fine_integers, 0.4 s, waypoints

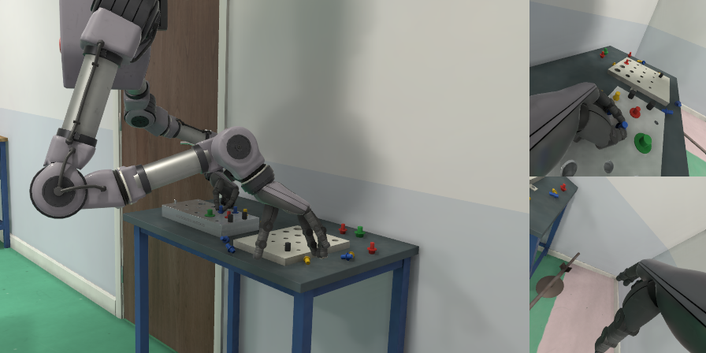R 335 -329 158, 1 -19 -98, 100 8 -1, 96, tips 15 -12 123, 26 105 124, 5 106 125, -16 106 122, -40 102 103. L 317 467 52, -33 -68 -65, -94 28 18, 0, tips 15 -36 124, 21 -58 125, 5 -44 66, -12 -41 59, -27 -39 54. Base. Camera 64 -1371 500, 20 96 -18, 98 -20 3
33476,-32867,15833,20301,22104,-2023,9600,1503,-1206,12306,2592,10543,12443,500,10634,12532,-1610,10620,12174,-3973,10204,10317,31658,46711,5248,14594,-18078,4550,0,1451,-3595,12427,2140,-5796,12537,500,-4366,6628,-1156,-4131,5915,-2747,-3910,5378,0,0,0

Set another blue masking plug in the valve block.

33485,-32870,15837,20301,22105,-2024,9600,1499,-1201,12307,2591,10539,12445,500,10631,12533,-1610,10615,12175,-3972,10200,10320,31798,46852,5047,14594,-18083,4550,0,1533,-4018,12321,2087,-5301,12394,500,-4363,6635,-1169,-4128,5924,-2770,-3903,5386,-1,0,0
